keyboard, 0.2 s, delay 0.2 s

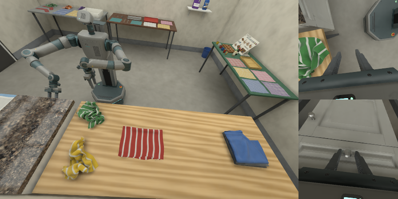R -875 988 665, -5 70 -71, 100 0 -7, 50. L -474 830 811, 0 100 0, 7 0 100, 53. Base. Camera 1752, 8 77 63, 99 -11 0

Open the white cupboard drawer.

R> x15
